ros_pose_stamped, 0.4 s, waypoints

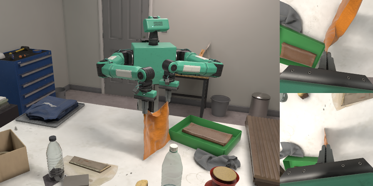R 763 -168 1100, 1 0 -100, -53 -85 0, 2. L 614 -5 1100, 0 0 -100, -53 -85 0, 2. Base. Camera 2026 -377 1687, -93 13 -35, 13 99 2
right_pose: {position: {x: 0.7626, y: -0.1680, z: 1.1001}, orientation: {x: -0.961, y: 0.275, z: -0.003, w: 0.001}}
right_gripper: {position: 0.0017}
left_pose: {position: {x: 0.6137, y: -0.0047, z: 1.1003}, orientation: {x: -0.962, y: 0.274, z: 0.000, w: 0.002}}
left_gripper: {position: 0.0021}
base: {forward: 0.0000, left: 0.0000, turn_left: 0.000}

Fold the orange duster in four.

right_pose: {position: {x: 0.7469, y: -0.1810, z: 1.1357}, orientation: {x: -0.944, y: 0.330, z: 0.005, w: -0.002}}
right_gripper: {position: 0.0000}
left_pose: {position: {x: 0.5888, y: -0.0174, z: 1.1370}, orientation: {x: -0.943, y: 0.332, z: -0.002, w: 0.000}}
left_gripper: {position: 0.0051}
